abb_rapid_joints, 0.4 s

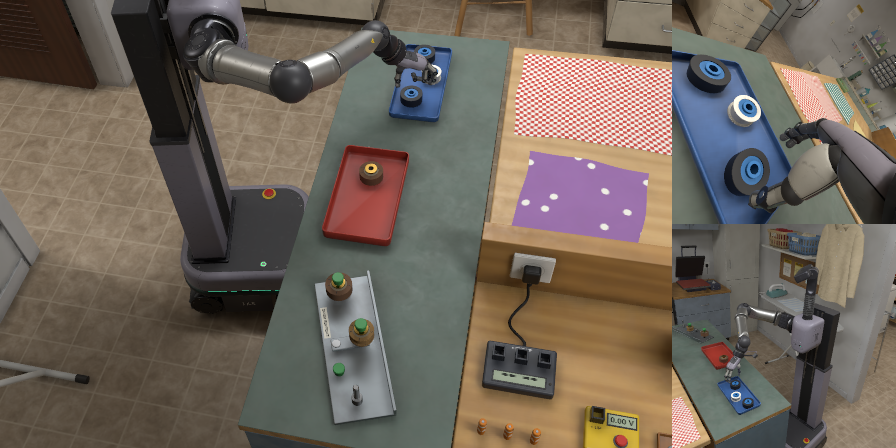R joints 112 44 62 105 -111 -53 64, 555 -89 974, 0 0 -100, 99 13 0, 69, tips 13 -2 104, 20 80 105, 5 80 105, -8 34 55. Torso joints 777. Base. Camera 473 -1582 2381, -6 60 -80, 100 1 -7
MoveAbsJ [112.3,43.9,62.4,105.4,-111.3,-53.3,63.8], vmax, fine, tool0;
g_MoveTo 69.3;
Set_thumb [12.6,-1.7,104.4];
Set_index [20.2,80.0,105.5];
Set_middle [5.5,80.3,105.4];
Set_ring [-8.2,34.1,55.2];
Set_torso [777.4];
Set_base [0.0,0.0,0.0];

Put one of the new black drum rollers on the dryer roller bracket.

MoveAbsJ [111.7,44.9,62.0,105.8,-110.3,-50.1,58.7], vmax, fine, tool0;
Set_thumb [12.7,-2.0,104.5];
Set_index [20.2,80.2,105.4];
Set_middle [5.5,80.5,105.4];
Set_ring [-8.2,34.1,54.5];
